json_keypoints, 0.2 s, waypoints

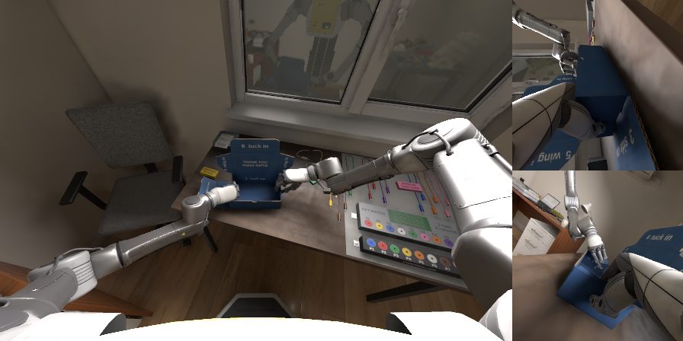R 585 -109 51, 0 45 -89, 1 89 45, 0, tips 17 41 132, 17 66 134, 7 47 73, -11 45 65. L 608 109 40, 82 0 -57, -10 98 -15, 0, tips 17 -44 134, 18 -56 136, 7 -49 68, -11 -47 60. Base. Head 0 49. Camera 131 -1 707, 66 0 -75, 0 -100 0
{"right": {"points": [585.2, -162.9, 158.8, 585.4, -118.2, 47.0, 585.6, -100.3, 55.9], "thumb": [17.2, 41.1, 131.5], "index": [17.2, 65.5, 134.2], "middle": [7.4, 47.1, 73.0], "ring": [-10.8, 44.6, 65.0]}, "left": {"points": [509.5, 108.9, 108.5, 607.3, 118.4, 38.9, 609.3, 98.7, 41.9], "thumb": [17.4, -43.7, 134.1], "index": [17.8, -56.2, 135.8], "middle": [6.8, -48.8, 67.7], "ring": [-10.7, -46.7, 60.4]}, "base": [0.0, 0.0, 0.000], "head": [-0.001, 0.849]}

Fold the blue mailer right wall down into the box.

{"right": {"points": [585.1, -157.6, 152.5, 585.2, -117.8, 38.8, 585.4, -99.5, 47.0], "thumb": [16.6, 49.3, 129.1], "index": [19.2, 49.9, 128.6], "middle": [7.4, 48.1, 72.0], "ring": [-10.8, 45.1, 64.3]}, "left": {"points": [509.6, 109.4, 104.2, 607.9, 119.3, 35.3, 609.9, 99.6, 38.4], "thumb": [19.9, -75.7, 118.1], "index": [24.1, -26.5, 121.4], "middle": [7.1, -48.5, 67.8]}, "head": [0.001, 0.849]}
